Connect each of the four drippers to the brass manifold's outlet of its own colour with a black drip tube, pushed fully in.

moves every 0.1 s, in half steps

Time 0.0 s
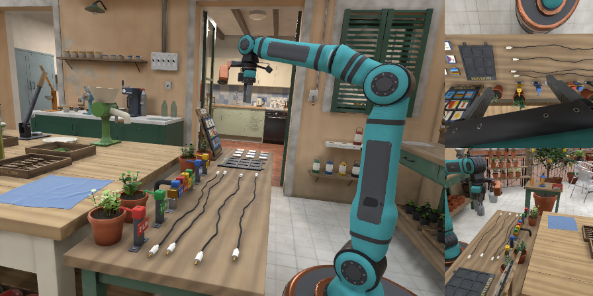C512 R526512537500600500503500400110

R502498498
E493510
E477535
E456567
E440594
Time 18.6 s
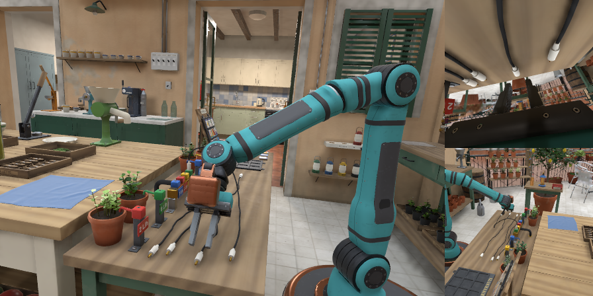C512 R492590380486571431598500479029

R503508504
R501520506500502500500
R501532506
R501536504
R500530502
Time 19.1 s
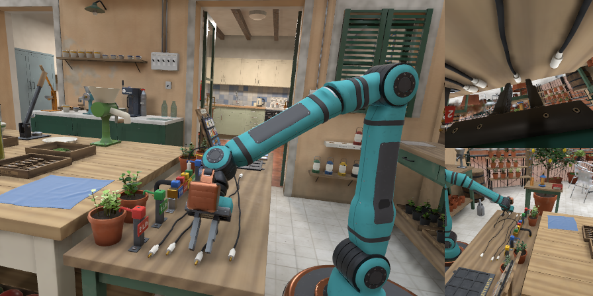C512 R492594381485571431598500479029

R502522502
R502512502
hold
hold
hold
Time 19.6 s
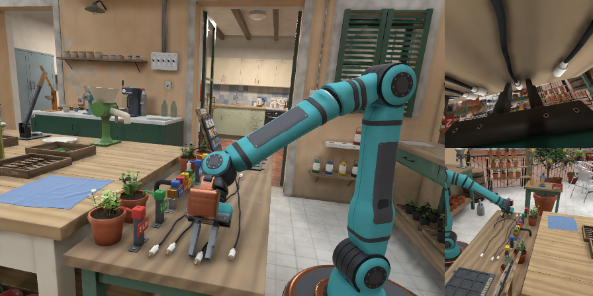C512 R492597381485571431598500479029

R502496500500500500471
hold
hold
hold
R500498502
hold
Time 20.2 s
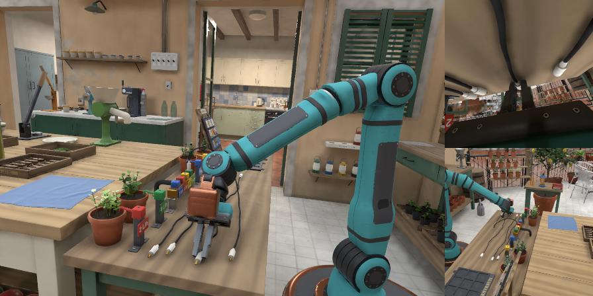C512 R492597381485571431598500479010

hold
hold
R502484502499508496500
R503470505498518490500
R505452511497534478500
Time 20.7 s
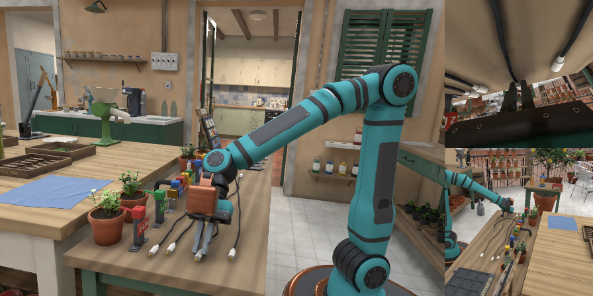C512 R492595381484571431596496473010

R505444521495550466500
R503440530493564458500
R503442540491574454500
R499446547490578454500
R498452552487580454500
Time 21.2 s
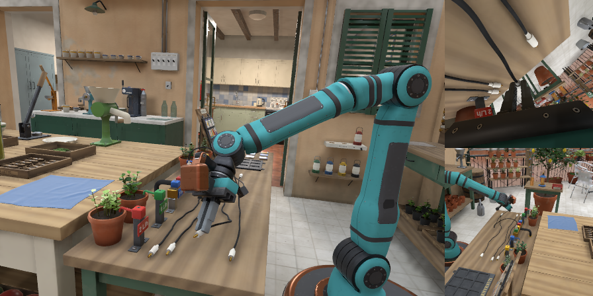C512 R492584388475573437569468435010

R497456555485580455500
R496460557483580457500
R495462558481580457500
R494466558480582457500
R491468559477582459500
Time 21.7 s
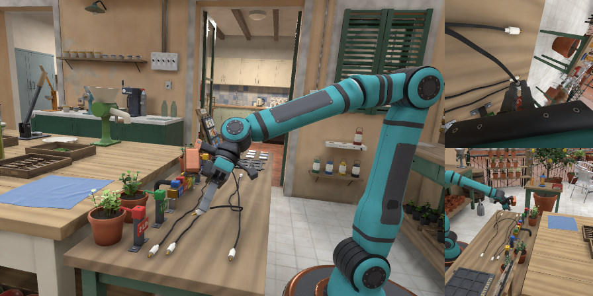C512 R491576400464575445511445417010

R490470559476582460500
R489472562474582463500
R488474562472582465500
R486476564472582466500
R486476564470582468500
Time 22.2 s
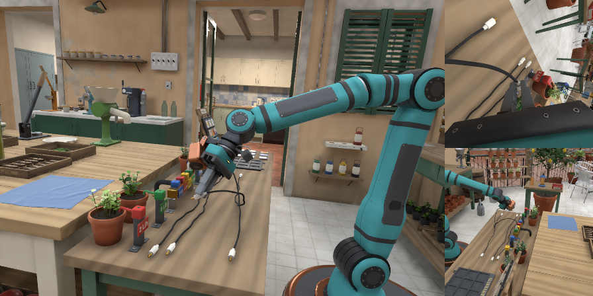C512 R488571413454576454452435441010

R484478565467582469500
R482478565467582471500
R480480565464582474500
R479480565463580475500
R477482568461580478500
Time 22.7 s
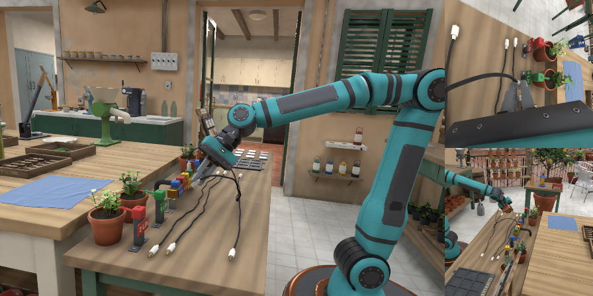C512 R484567426446575463420440496010

R476484569459580478500
R475486571458582481500
R474488570456580481500
R470490569454580484500
R467492568453580486500
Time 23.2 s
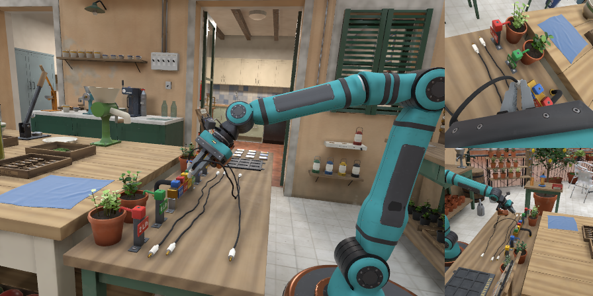C512 R478565440438574473428460557010

R462496565453578488500
R460498560452576489500
R458502551456568493500
R460506541460560494500
R465510527467550498500
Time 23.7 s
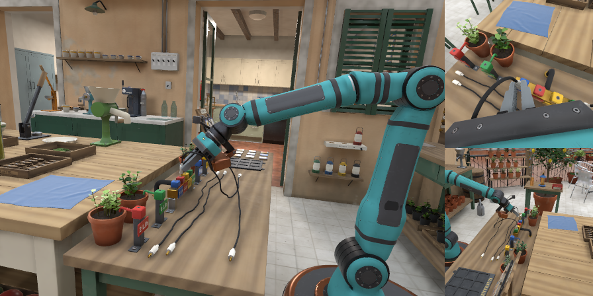C512 R469566451432571483464488593010

R470510513473538497500
R479508505479528499500
R485504502485520500500
R492502500
hold
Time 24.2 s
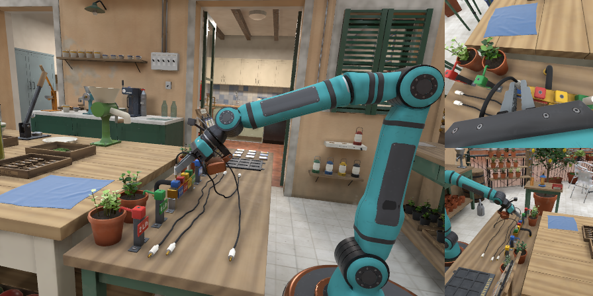C512 R465567452429569486481500598010

hold
hold
hold
R502504500498500500500
R502508500
R502514500
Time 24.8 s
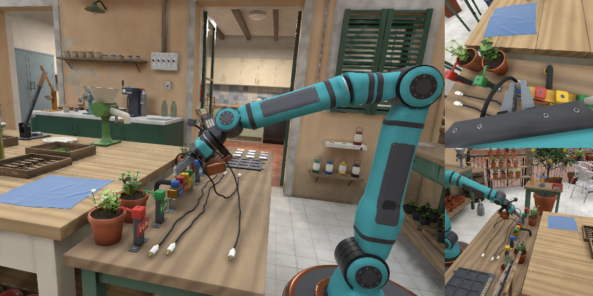C512 R465568452429569486481501598010

R502514500
R502516500
R502520500
R502526500
R502536500500500498500
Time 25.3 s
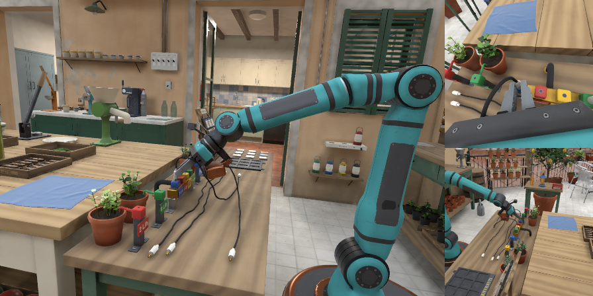C512 R465571452429569486481501598010

R500546500
R500550500
R500550500
R500546500
R500524498
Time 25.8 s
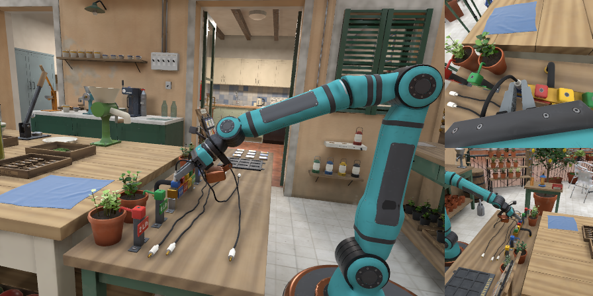C512 R465573452427566486481500598012

R500510498
R500500498
R502490500
R502488500
hold
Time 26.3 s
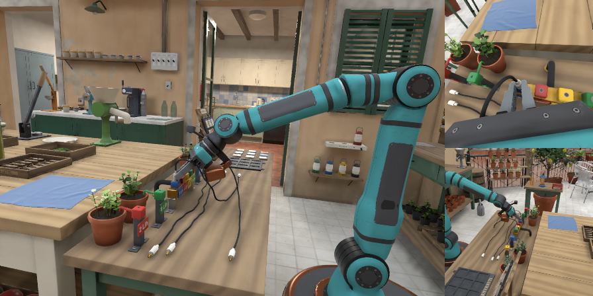C512 R465573452430570486481501598012

hold
hold
R502488500500500502514
hold
hold
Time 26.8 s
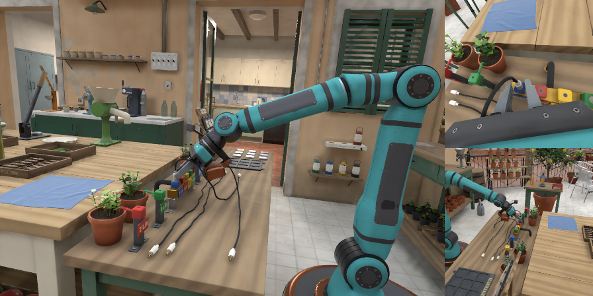C512 R465572452430570486481501598026

hold
R506494499
R518484503
R538468512505496497500
R561450522512492490500
